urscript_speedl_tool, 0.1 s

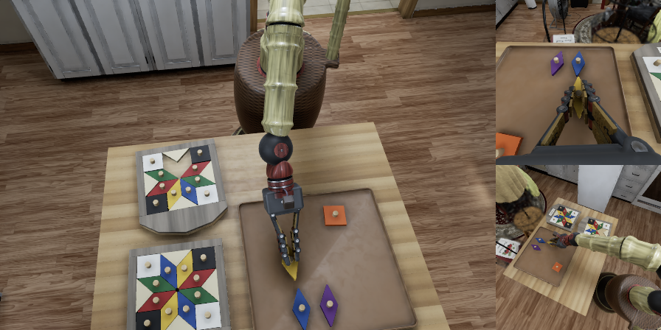R 98 961 346, 14 70 -70, -98 0 -21, 13. Base. Camera 1025, -1 84 54, 100 1 0

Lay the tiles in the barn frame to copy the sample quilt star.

speedl(in_tool([0.014, 0.210, -0.139, -0.18, -0.02, 0.18]), a=5)
rq_move(255)
set_base([0.000, 0.000, 0.00])
